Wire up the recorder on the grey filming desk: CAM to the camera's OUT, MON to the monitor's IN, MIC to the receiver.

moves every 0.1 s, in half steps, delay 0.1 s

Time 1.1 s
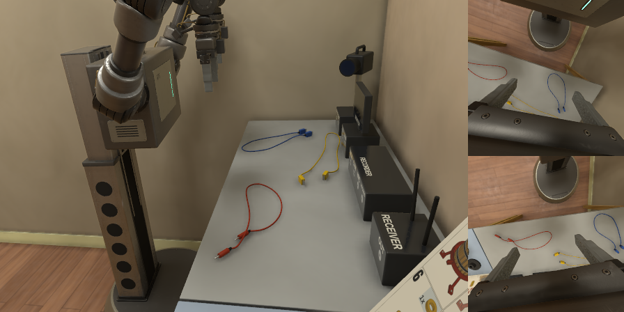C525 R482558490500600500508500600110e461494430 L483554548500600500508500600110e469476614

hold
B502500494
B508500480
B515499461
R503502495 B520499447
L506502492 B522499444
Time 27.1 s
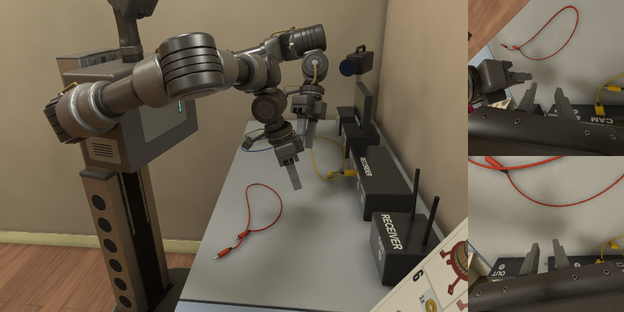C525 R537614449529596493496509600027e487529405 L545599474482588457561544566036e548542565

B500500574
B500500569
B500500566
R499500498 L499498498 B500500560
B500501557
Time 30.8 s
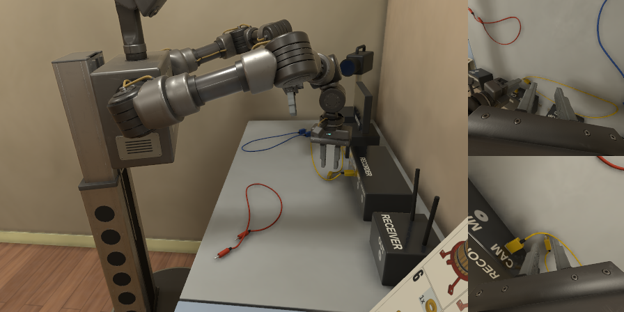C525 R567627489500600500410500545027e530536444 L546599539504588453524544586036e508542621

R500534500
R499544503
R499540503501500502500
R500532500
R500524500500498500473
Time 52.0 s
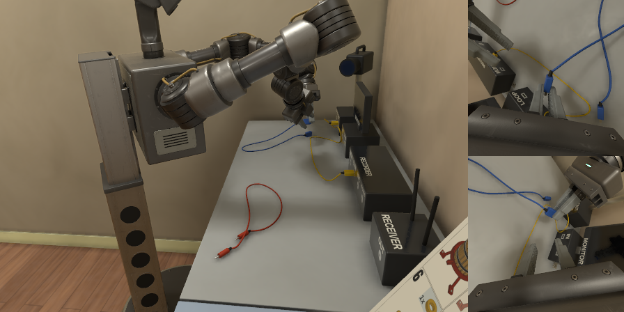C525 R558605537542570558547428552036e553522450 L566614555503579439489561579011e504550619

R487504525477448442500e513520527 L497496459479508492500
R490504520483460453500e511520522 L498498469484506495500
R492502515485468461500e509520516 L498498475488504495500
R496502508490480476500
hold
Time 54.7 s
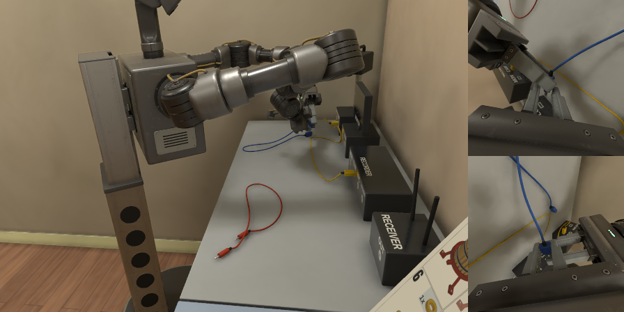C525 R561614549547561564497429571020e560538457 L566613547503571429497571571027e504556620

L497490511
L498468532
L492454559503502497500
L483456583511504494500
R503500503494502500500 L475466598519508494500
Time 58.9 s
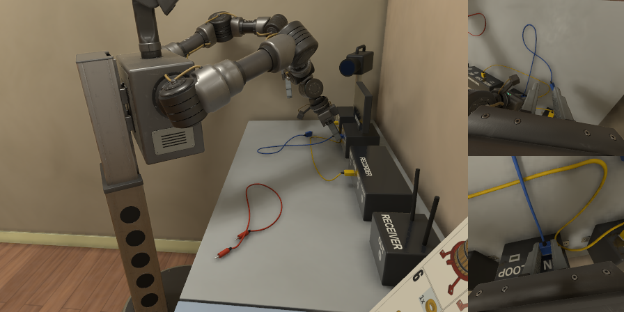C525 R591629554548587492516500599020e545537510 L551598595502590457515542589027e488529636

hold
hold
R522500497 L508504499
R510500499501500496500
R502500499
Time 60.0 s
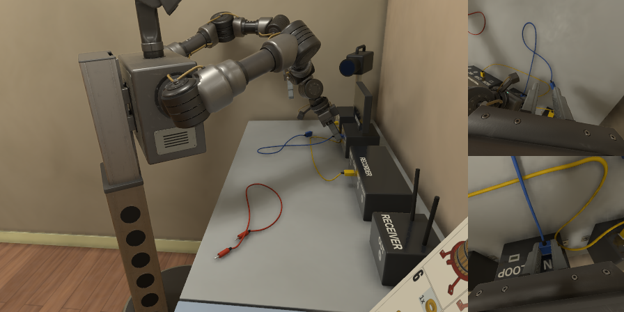C525 R592629554549587492516500599020e545536509 L553599595502590457515542589027e488529636

hold
hold
R494488500500502500505 L506506498503496503500
R482466502 L515518495510486505500
R468448493504498501500 L524530490516478510500
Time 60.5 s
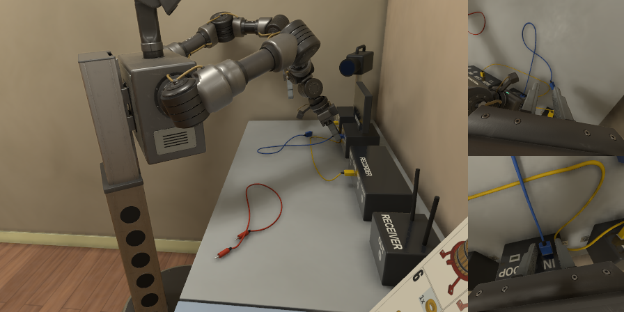C525 R590627554549587492517499599036e544533509 L553600595502591458512541590027e490530634

R456444474515496501500 L529536486518472511500
R451448453526494502500 L535540484521468512500
R452456438533492504500 L537542484523466512500
R452462429537490505500 L537544484524466509500
R449462428540490506500 L536548486523466507500
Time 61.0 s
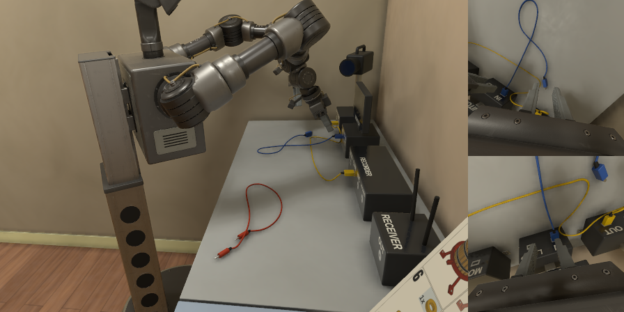C525 R581616547548588507513485598036e548521491 L561608592501596473488527595027e498533623

R450462430540490506500e514484334 L534548487523468505500
R451464432539492504500 L532548490521468506500
R454466435535492505500 L530546488520470504500
R461470443531492505500 L528542489518474503500
R471476455526494502500 L523536493515478501500
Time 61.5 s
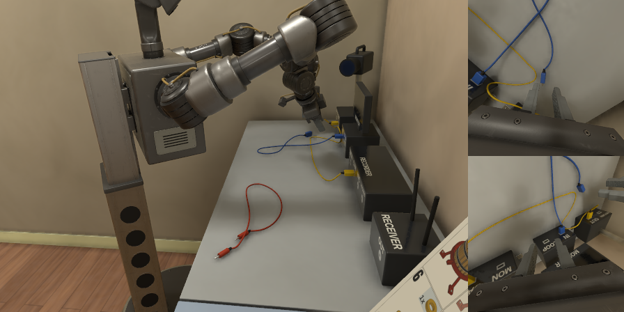C525 R568607529542581540507453588036e552518450 L569620589500600491460508591027e508541603

R477482468520496502500 L517528494511484501500
R485488480511498503500 L510518499506490500500
R491494492504498501500
hold
L500500500
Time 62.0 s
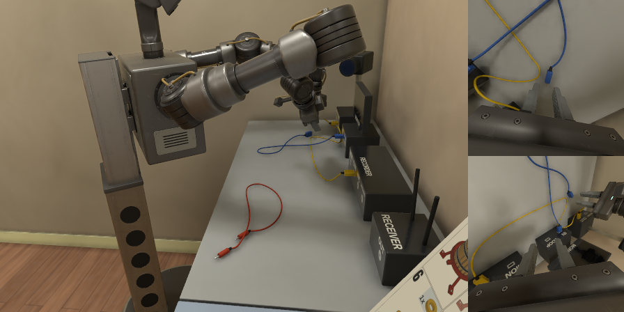C525 R563602521539575553505441580036e549524429 L573627587500600500448500585027e511548591

L500500500
hold
hold
R500500500
hold
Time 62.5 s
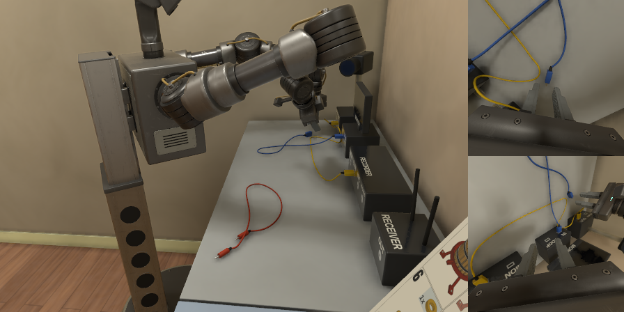C525 R563602521539575553504441581036e549524429 L573627587500600500448500586027e511548591

L500502500
L500516500e500502506
L500532500e502510512
L499540503500502500500e503522510
L499540504
L501532502500502500500
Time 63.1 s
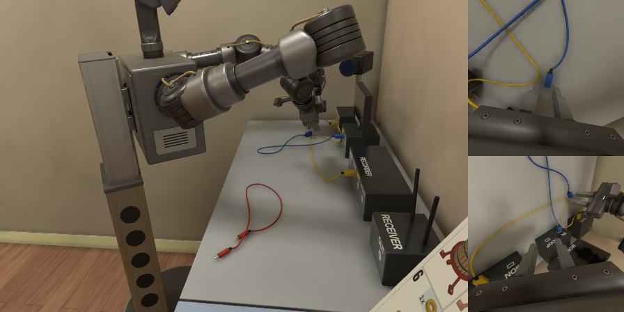C525 R563602521539575553504441581036e549524429 L573633588500600500449500586027e511550592

L501524502502502499473
L500512500
hold
hold
hold
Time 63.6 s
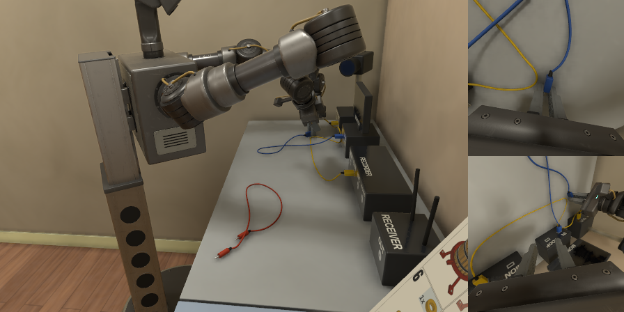C525 R563602521539575553504441581036e549524429 L573637588500600500450500586011e512554592

hold
R499500503 L499494498
R495502510502500499500 L499470498
R490504522505500496500 L499440496497502499500
R488506533508500493500 L495416485489506499500
R486506540508500493500e516504543 L491410467479512499500
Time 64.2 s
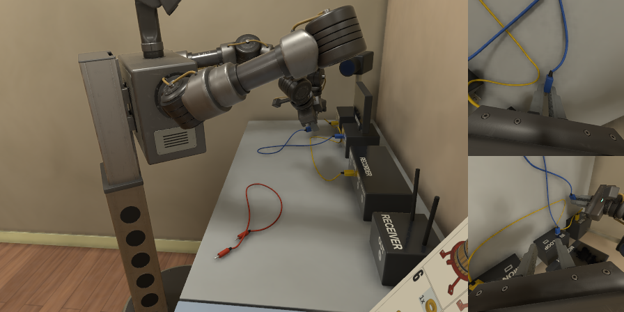C525 R562603524541573555503439579036e550524432 L573629587501600499451501587011e511550592

R484508543508500493500e515500552 L487424439466520498500
R484508543508500493500 L484444419456526495500
R486506540508500493500 L482470407449530491500
R486506536509500495500 L482484407448530488500
R487506532509500495500 L483494409447530486500e483540579
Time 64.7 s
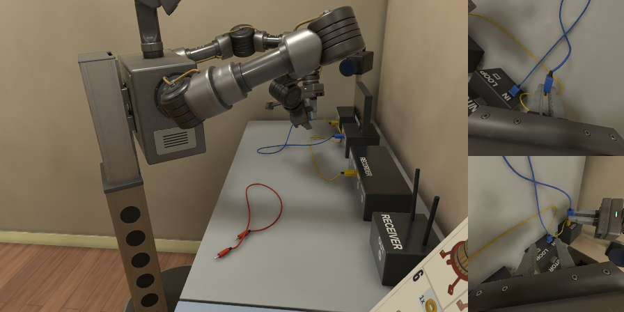C525 R558605534545567560500433575036e554525444 L570615569502594467469532590011e508541604

R490504526507500496500 L483494415451526484500
R492504521505500496500 L484496423457522484500
R494502519503500497500 L487496435463518484500
R494502514503500497500 L491498452471512488500
R495502512 L493498466479508492500
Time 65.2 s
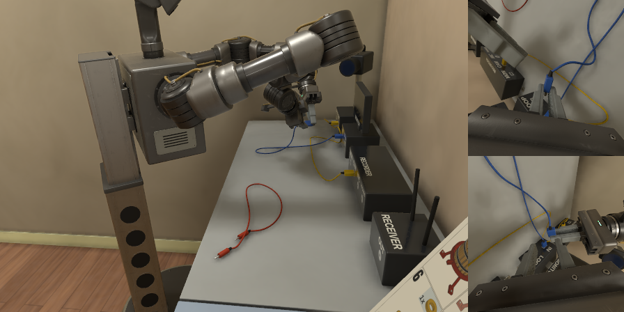C525 R556606541547562563498430571036e556528452 L566613550503576435493566575011e504552619

L497500484
L498500492
hold
L499500498500502500500
hold
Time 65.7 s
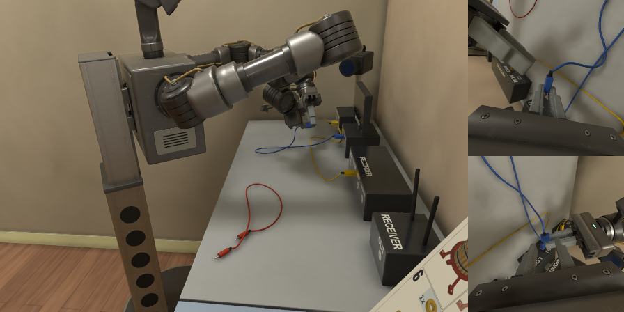C525 R556606542547561563497429571036e556528454 L565613547503571429497571571011e504557621

hold
hold
R510512511
R519526525
R524532530502502499500
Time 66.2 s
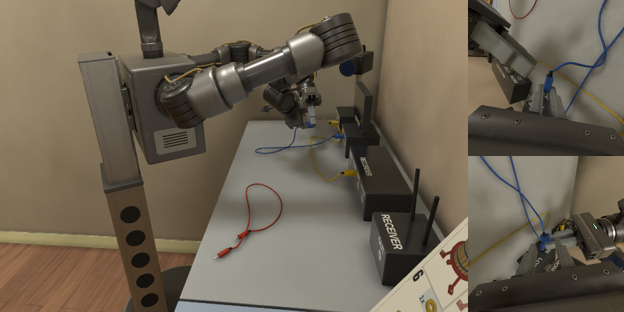C525 R557608543547561563497430571036e557529454 L565613547503571429497571571011e504556620

R522528529
R515520520e507522508
R511512513e504512505
R504506507e503508501
hold
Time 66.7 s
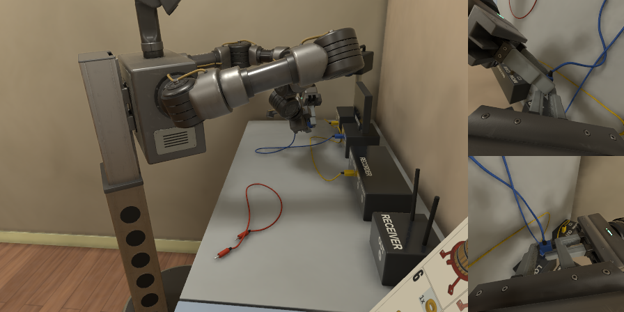C525 R561613549548561563497429570036e559537457 L566613547503571429497571571011e504556620

hold
R500498500500500500464
hold
hold
hold
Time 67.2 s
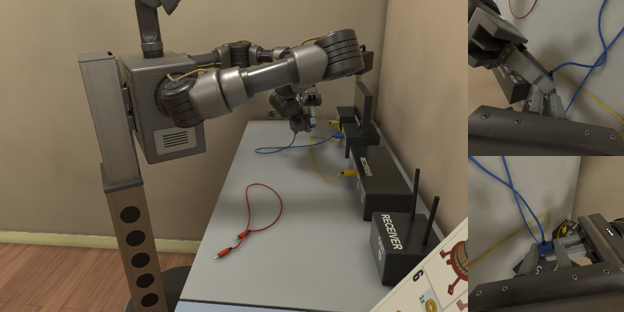C525 R561614549548561563498429570020e560538457 L566613547503571429497571571011e504556620

hold
hold
hold
hold
L500500500500500500516
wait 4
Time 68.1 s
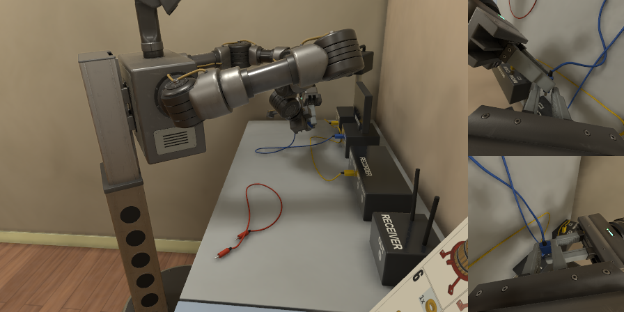C525 R561614549548561563498429570020e560538458 L566613547503571429497571571027e504556620

hold
L499490511
L498472528
L498454545
L496446552
R501500489494500500500 L496448552
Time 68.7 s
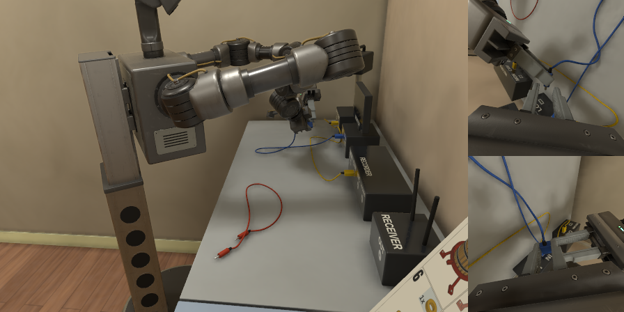C525 R561614549548561563498429570020e560538457 L565608552503571429497571571027e502553623

R507502468484502501500 L498454545
R511502448473506502500 L498466534
R515502436468508504500 L499476523
R517500429463510503500 L499484515
R518502425463510503500e475440514
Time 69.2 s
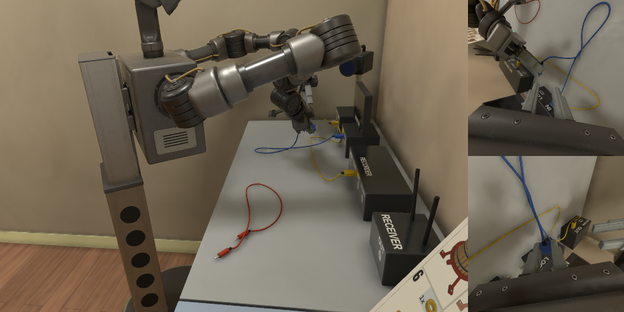C525 R563614540549570552500441580020e557529459 L565598562503571429497571571027e499546627

R518500425463510502500
R517500423463510502500 L500500500
R517504423463510502500
R517510423463510503500e497498509
R516522427463510503500e505512515
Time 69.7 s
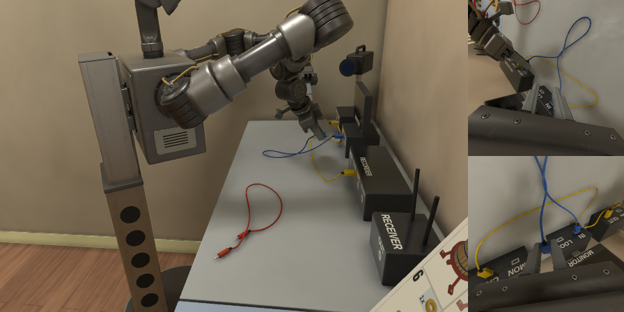C525 R568614521550583523508469595020e552517461 L565597563503571429497571571027e499545627

R517538429465510503500
R514550441469506502500
R511554456477504501500
R505550471485504501500
R505536482491502499500
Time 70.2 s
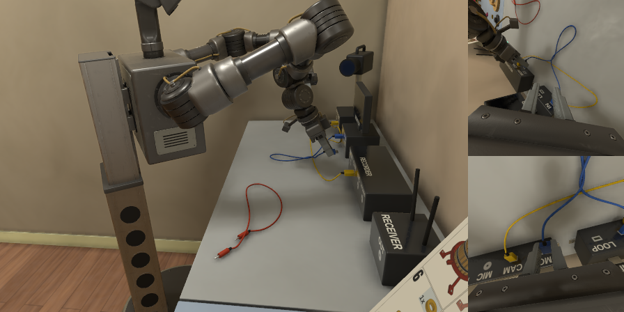C525 R572624505549587496515496599020e554523466 L565597563503571429497571571027e499545627

R503524489496502499500
hold
hold
hold
hold
hold
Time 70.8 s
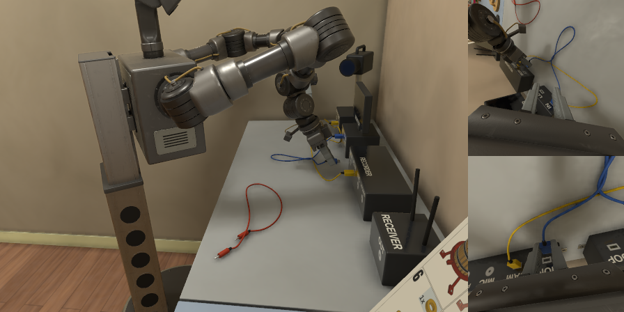C525 R572629502549587492517499599020e556527468 L565597563503571429497571571027e499545627

R515498489
R533496479
R537496479
R529498486
R521498493
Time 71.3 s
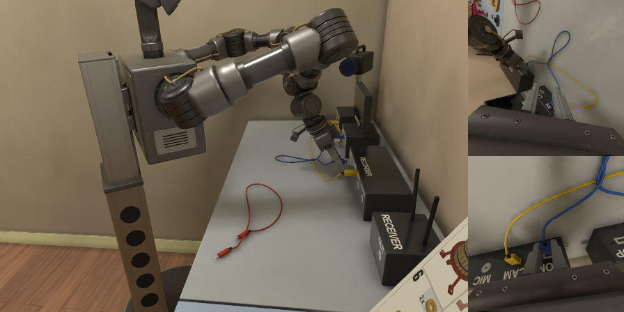C525 R578629499549587492517499599020e556528463 L565597563503571429497571571027e499545627

R516500497
R514500498499500498500
R514500498
R514500498
R510500499499500498500
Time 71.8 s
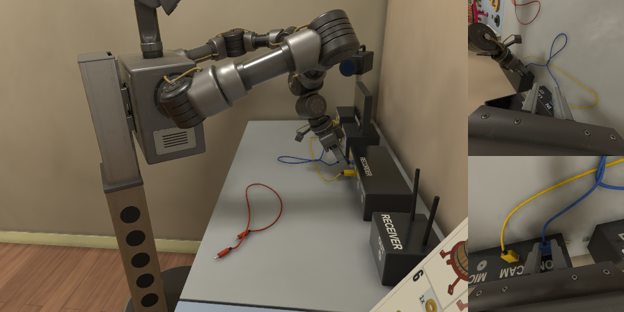C525 R581629498549587492517500599020e557528460 L565597563503571429497571571027e499545627

hold
hold
R516500497
R526500496499500496500
R530500495
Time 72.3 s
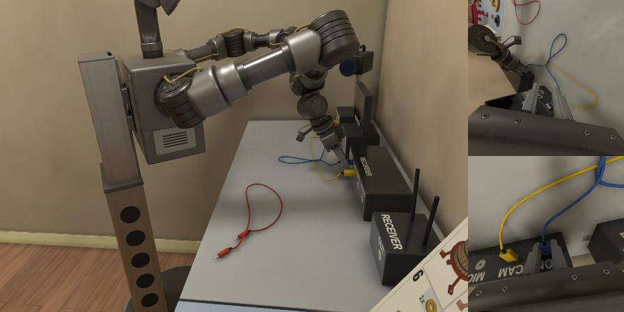C525 R582629498549587492516500599020e557529459 L564597563503571429497571571027e499545627

R538500494
hold
R535500493499500492500
hold
hold
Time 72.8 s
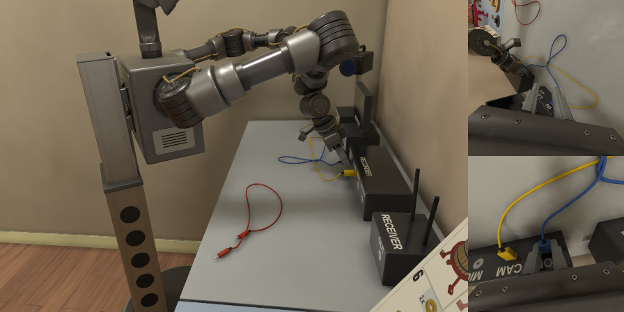C525 R583629498548587492516500599020e557529458 L564597563503571429497571571027e499545627

hold
R518500496500500494500e498494507
R508500499501500496500
R502500499
R498500501499500498500
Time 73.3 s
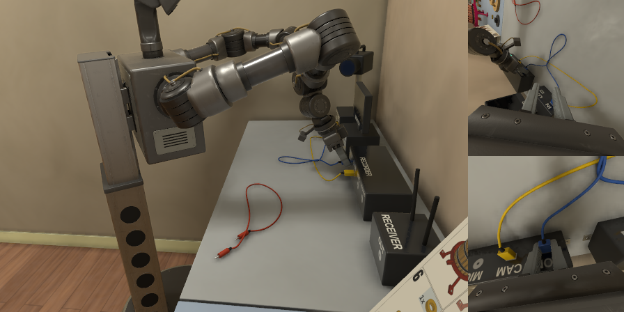C525 R583629498549587492516500599020e557528459 L565597563503571429497571571027e499545627

R496500501
hold
hold
R496500501500500500511
hold
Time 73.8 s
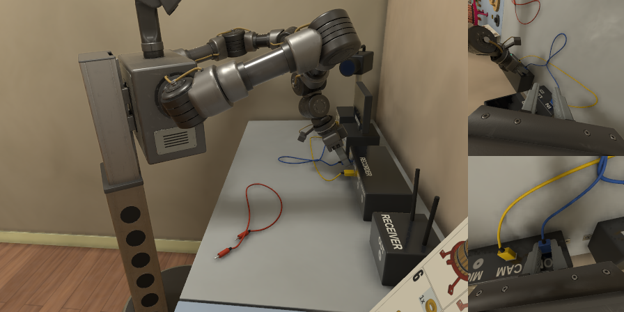C525 R583629498549587492516500599020e557528459 L565597563503571429497571571027e499545627

hold
hold
R498496501501500502496 L497500499
R490480501 L486500494504500499500
R478462503 L470500491506502498500
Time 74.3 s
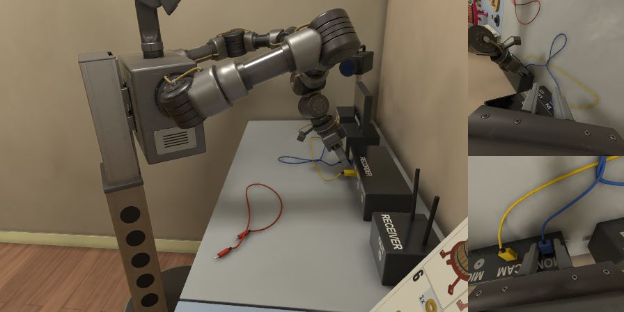C525 R582628498549587492516500599031e557528459 L565597563503571430497570571027e499545627

R462452506 L456500487509504495500e481498531
R450450508501500502500 L449500485510504497500e480494530
R437458508502500506500 L451502484510504497500e484492522
R428470506501500508500 L457502484510504497500
R435480506501500508500 L466500486508504498500
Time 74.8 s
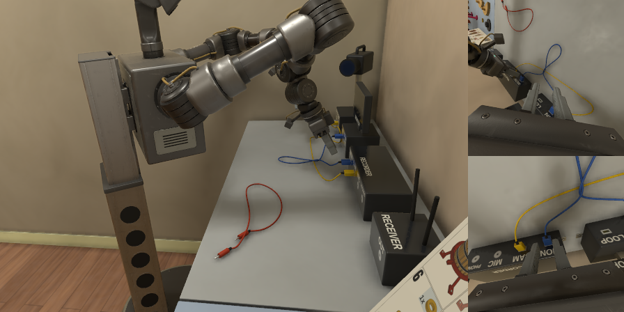C525 R569617500546589493516499599027e552516461 L553598559503577436502564577027e494544634

R443484506501500508500 L472500490506502498500
R458488505 L477500493504502499500
R472492503 L484500495
R485498501499500503500 L491500497
R494500500
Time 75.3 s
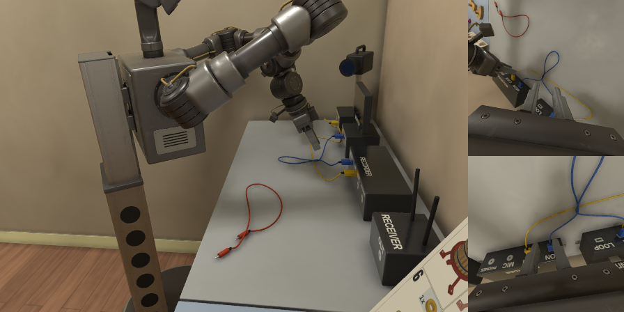C525 R559614501543590493516500599027e549512464 L548598557503579438504562579027e493544636

hold
hold
L500500500502500499500
hold
hold
B500500498
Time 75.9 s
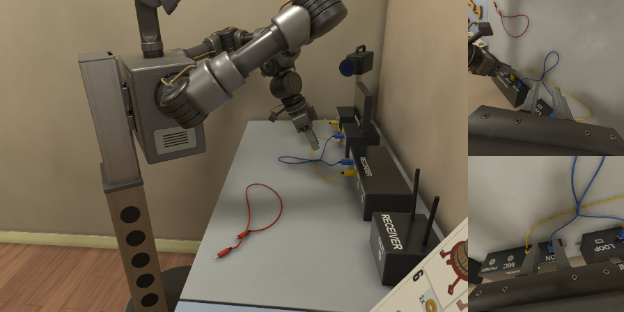C525 R559614501542590493516500599027e549512464 L547598557503579439504561579027e493544636

B501500491
B502500481
B503500471
L503500495 B503500462
R501500496 B504500453
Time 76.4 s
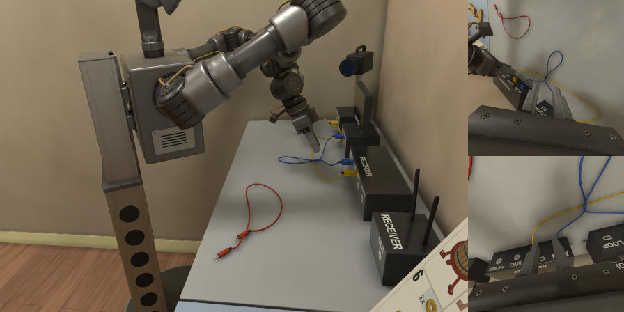C525 R558614495542590491521500598027e547512458 L550598551500579439508561579027e500544633

R499500496502502499500 L499500496 B505500446
B505500439
L499500498 B505500433
L499500498500502500500 B506499428
R499498498 L499498498 B507499423
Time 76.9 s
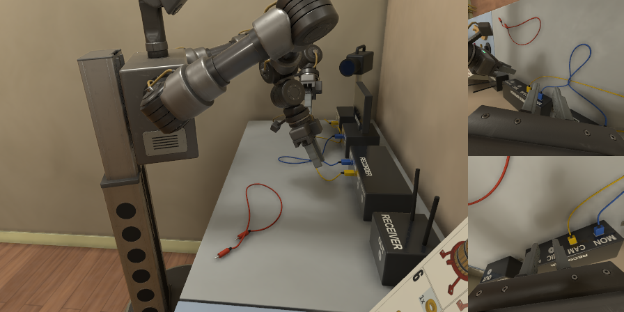C525 R554614467539590482542500591027e535512434 L558598524487579440524561575027e526544615

B507499422
B507499421
B507499420
B507499420
B506499422
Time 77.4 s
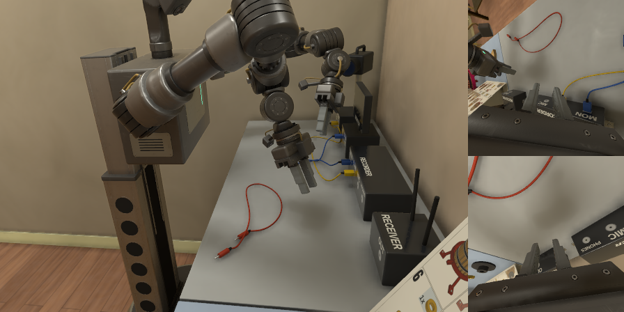C525 R538614433532590472567500574027e511512406 L559598486469579447546561564027e555544581

B506499428
B506499432
B505499436
B504499444
B504499452
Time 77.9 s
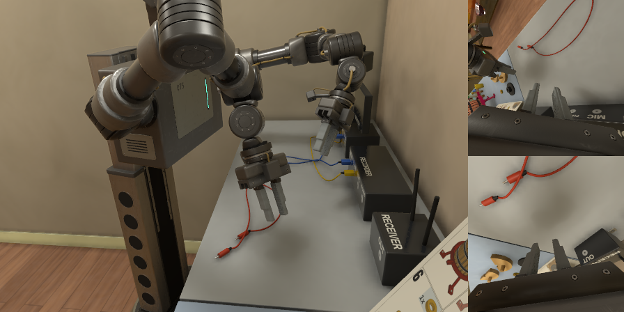C525 R513614404522590464586500551027e477512387 L548598449455579458563561548027e574544539

R501500502 B504499459
L501500504 B503500469
B502500478
R501498504 B500500488
R501498504 L501498504500498500500
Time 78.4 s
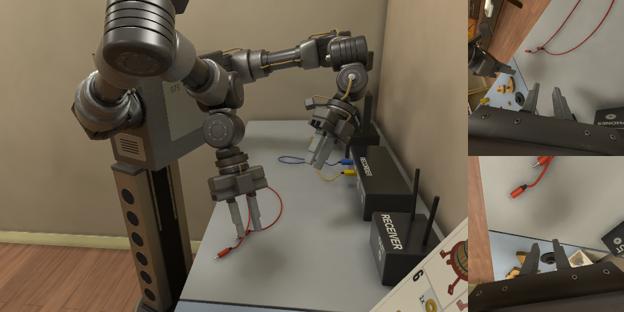C525 R501614395518590461592500540027e465512383 L541598435450579464568561540027e577544524

hold
L501500502
hold
hold
R500500500
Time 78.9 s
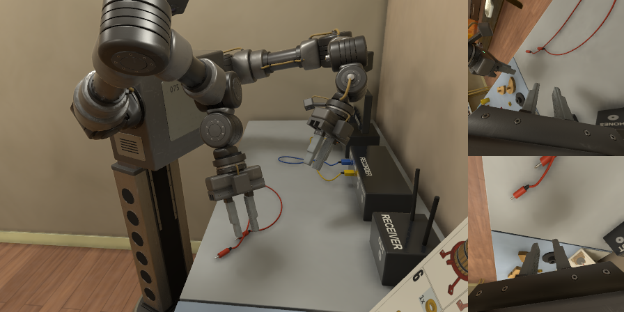C525 R500614395517590461592500540027e465512383 L541598436451579464568561541027e577544524

hold
hold
hold
hold
R494506508506518498500
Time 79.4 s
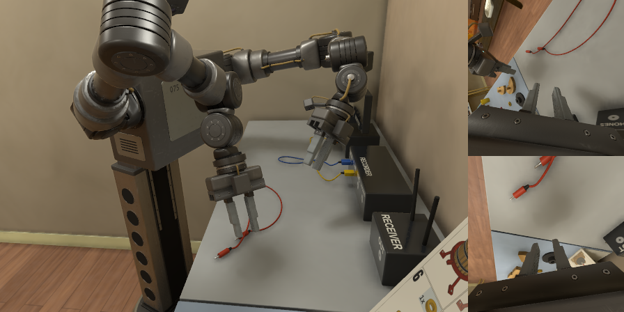C525 R500614395517590461592500540027e465512383 L541598436451579464568561541027e577544524

R487514519511536496500
R483520525516550497500
R481522527518556496500
R480522528516558497500
R480524528515560499500e516510505
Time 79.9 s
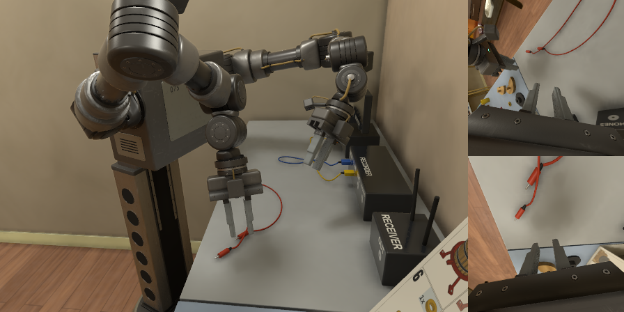C525 R497618400507594467600494504027e467514383 L541598436451579464568561541027e577544524

R480524528513560500500
R480522530511560501500
R480520528507560502500
R481520527506560504500
R483518525504552505500
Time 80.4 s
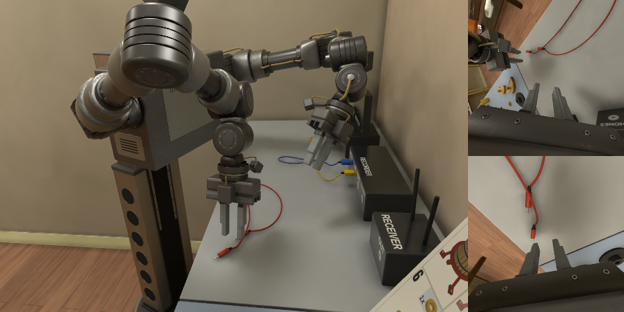C525 R492624407491597476588497453027e471518384 L541598436451579464568561541027e577544524

R484516522503546503500
R488512516501536502500
R491510511501526502500
R496506508501514502500
hold
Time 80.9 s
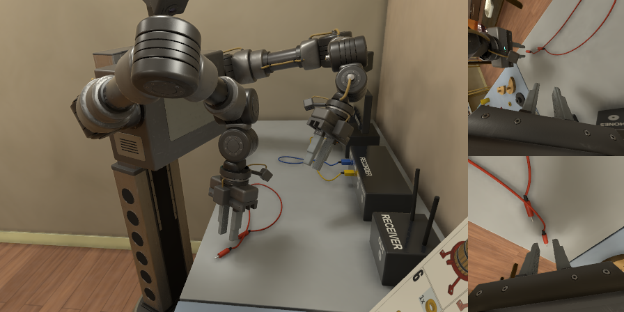C525 R489627412481597482568500427027e474522384 L541598436451579464568561541027e577544524

hold
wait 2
R494514496
R491530492500502500500e504520492
R489540491e505526490
R489540493500502500500
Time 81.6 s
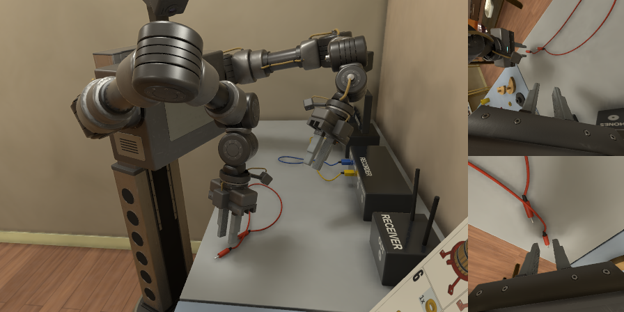C525 R488630411481597483567500426027e475525383 L541598436451579464568561541027e577544524

R492532494
R494522496500502500473
R497510497
hold
hold
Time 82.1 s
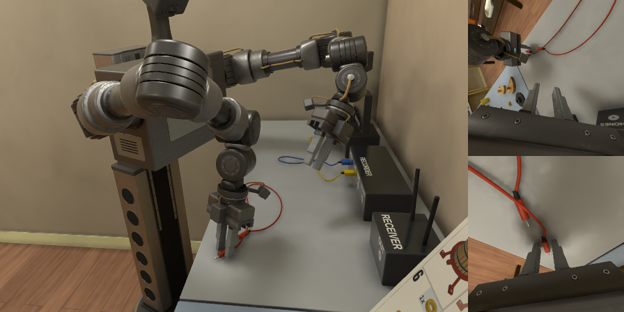C525 R486637410480597483566500425015e476531381 L541598436451579464568561541027e577544524

hold
hold
R500496500
R500470500
R502442499499504498500
R514416498496524493500
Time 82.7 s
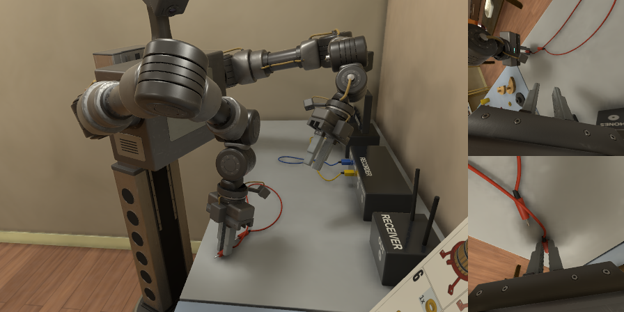C525 R486634409481597483566500425010e474526381 L541598435451579464568561541027e577544524

R527410493494546487500
R543424490491570480500e465444507
R553446489490588476500e477462507
R558470485490596476500e492486502
R560484485492598475500e499502498
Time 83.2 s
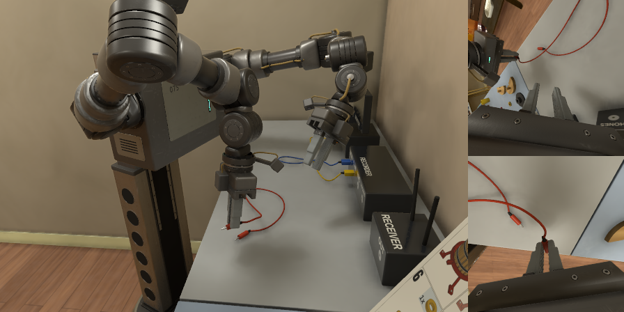C525 R494617408486598485525489404010e467515383 L541598436451579464568561541027e577544524

R558494485494600475500e503510497
R557498488494598475500
R559500487496600474500
R559500487498600475500
R560500485501602477500
